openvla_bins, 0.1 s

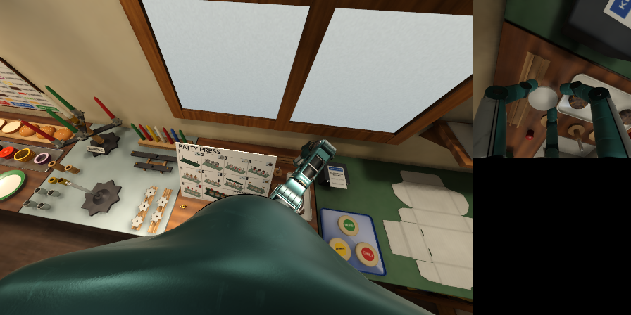R 354 32 837, 1 51 86, -27 83 -49, 47, tips 0 -36 152, 20 12 149, -32 18 152. Base. Camera 797, 0 -51 -86

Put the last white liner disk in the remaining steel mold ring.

122 131 123 128 124 121 56 128 128 128 128 128 128 128 128 128 128 128 128
